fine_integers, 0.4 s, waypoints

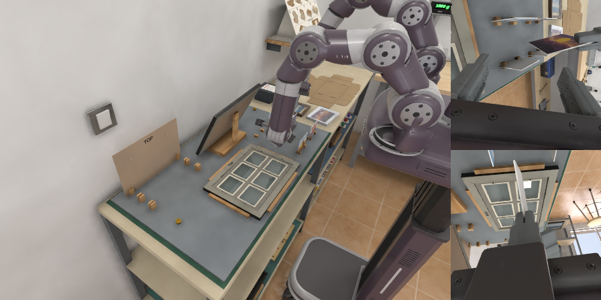R 431 -39 210, -7 47 -88, -99 -13 1, 1. L 406 60 165, 16 -82 -55, -27 -57 78, 92. Base. Camera 121 913 758, 44 -65 -62, -83 -56 0
43132,-3850,21024,-20787,18325,5437,58,40647,6025,16480,21587,-2053,3364,9232,0,0,0

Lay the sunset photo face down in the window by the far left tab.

42050,-1732,19828,-12559,26168,7758,16,40765,5595,16128,21589,-2050,3372,9232,10,-16,1
